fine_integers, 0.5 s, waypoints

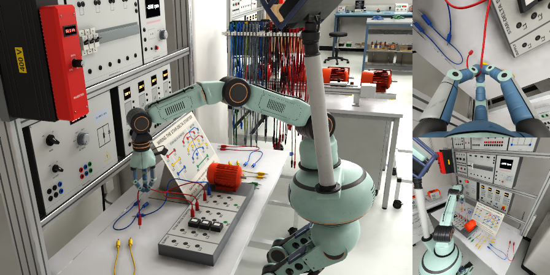R 491 430 191, 0 0 -100, -45 89 0, 0, tips 0 -8 147, 4 3 147, -7 2 147. Base. Camera -183 1585 881, 33 -87 -36, -94 -34 -3
49055,42956,19079,7224,-30558,-9,0,0,-771,14748,443,267,14740,-674,193,14675,0,0,0

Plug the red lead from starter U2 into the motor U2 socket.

49243,43025,17879,7235,-30617,-60,0,0,245,14183,-775,-455,13900,556,-320,13963,1,-17,1
